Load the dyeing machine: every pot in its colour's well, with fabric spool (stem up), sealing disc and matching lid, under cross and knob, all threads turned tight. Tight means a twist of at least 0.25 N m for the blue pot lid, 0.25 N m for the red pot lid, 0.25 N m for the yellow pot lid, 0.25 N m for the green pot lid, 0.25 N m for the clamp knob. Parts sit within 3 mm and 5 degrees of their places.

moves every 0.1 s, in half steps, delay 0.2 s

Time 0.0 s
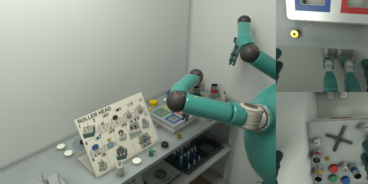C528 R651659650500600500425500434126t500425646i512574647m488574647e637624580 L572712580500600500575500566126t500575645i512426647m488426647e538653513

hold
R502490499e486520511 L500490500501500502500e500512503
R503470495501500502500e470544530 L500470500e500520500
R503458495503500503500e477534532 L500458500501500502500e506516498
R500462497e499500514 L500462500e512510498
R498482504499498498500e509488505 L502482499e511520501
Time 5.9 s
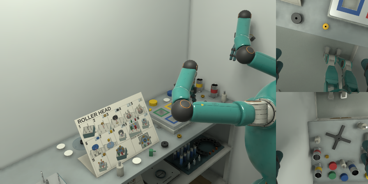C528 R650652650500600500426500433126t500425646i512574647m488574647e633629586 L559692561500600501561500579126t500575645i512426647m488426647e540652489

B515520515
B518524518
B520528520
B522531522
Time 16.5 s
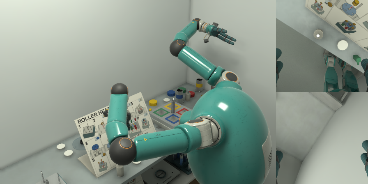C528 R627617631562513422562552558126t500425646i512574647m488574647e552627615 L477692502500600501531499595126t500575645i512426647m488426647e483652429

R519484472524532448500e522522540
R517484472524532444500e524522539
R514482472523532442500e527522540
R510482469521534438500e528524539
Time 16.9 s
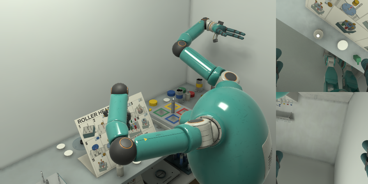C528 R631613625545508411588512546126t500425646i512574647m488574647e557631623 L477692502500600501531499595126t500575645i512426647m488426647e484652429

R505482468521534434500e530524538
R502480467519534430500e534522536
R498480467515534428500e534524536
R493478467511534425500e539524538
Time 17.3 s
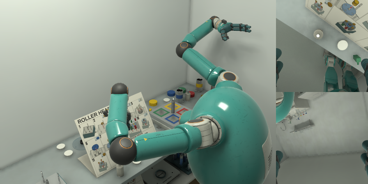C528 R632609618524505403590461520126t500425646i512574647m488574647e564636632 L477692502500600501531499595126t500575645i512426647m488426647e484651429

R488478470509536422500e540524535
R484478467506538419500e543520533
R477480467502538417500e545524532
R471480468500540413500e549524530
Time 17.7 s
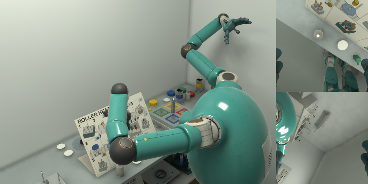C528 R629604610499505400554416495126t500425646i512574647m488574647e572641639 L477692502500600501531499595126t500575645i512426647m488426647e483652429

R462480468497544408500e555518529
R446480468493550404500e559520529
R425480468492556402500e562514525
R409482472494556410500
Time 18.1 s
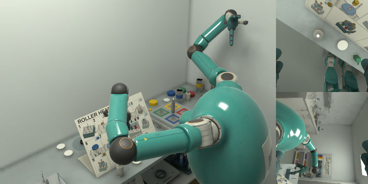C528 R620600603472513405485401491126t500425646i512574647m488574647e584646646 L477692502500600501531499595126t500575645i512426647m488426647e483652429

R401488477502546433500
R396496484511534458500e536500508
R394502490520522478500e528498505
R397512495526510490500e517494502
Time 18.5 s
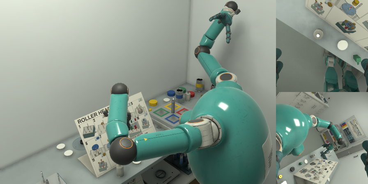C528 R598597599452534419437423504126t500425646i512574647m488574647e594646649 L477692502500600501531500595126t500575645i512426647m488426647e484652429

R398520497532502496500e510496501
R400526500534496500500e509490500
R402538504535492501500e504496500
R406548511534490500500e506494499
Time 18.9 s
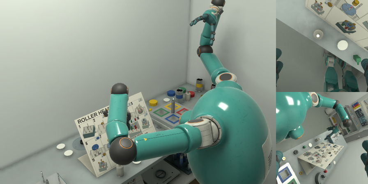C528 R575602598452555431432428490126t500425646i512574647m488574647e597644649 L477692502500600500531500595126t500575645i512426647m488426647e483652429

R409558518535488497500e509496500
R417566523534484495500e509494500
R424576528532482492500e507498501
R431582533531482490500e510496501
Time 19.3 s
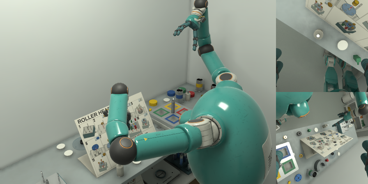C528 R556614602461573444431436465126t500425646i512574647m488574647e598643649 L477692502500600501531500595126t500575645i512426647m488426647e484651429

R441586537528482489500e510498501
R446588539524484489500e510500501
R449584540520492491500e521492500
R447584541514508492500e525490500
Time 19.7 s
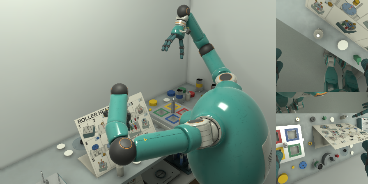C528 R542633610474586457432452444126t500425646i512574647m488574647e600643649 L477692502500600501531499595126t500575645i512426647m488426647e483652429

R441574542511528499500e530488500
R431560545508546510500e540484498
R426544548501560518500e546482497
R431520549496566525500e552478494
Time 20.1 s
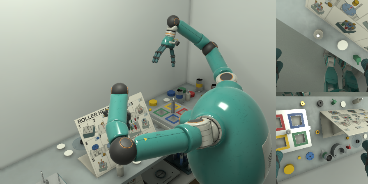C528 R529650620470590469422458454126t500425646i512574647m488574647e606641649 L477692502500600500531500595126t500575645i512426647m488426647e484652429

R438510553491566530500e550486495
R444492551488562536500e551488497
R451488552483556539500e550494491
R460478552481552540500e552494492
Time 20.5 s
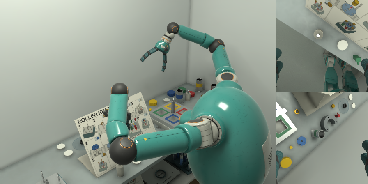C528 R514652632441579485421439495126t500425646i512574647m488574647e616637648 L477692502500600501531499595126t500575645i512426647m488426647e484652429

R470474549477546542500e550496491
R478470544476540543500e551494488
R486470542474534544500e549498489
R494468540472530545500e544504489
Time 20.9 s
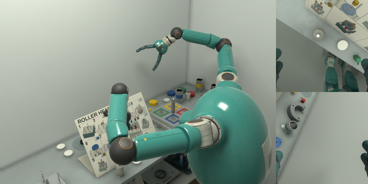C528 R507647643417556498446421530126t500425646i512574647m488574647e626636646 L477692502500600501531499595126t500575645i512426647m488426647e484652429

R503468535473524542500e544506489
R506468528473516542500e539506488
R511462524477510545500
R516462521483506544500
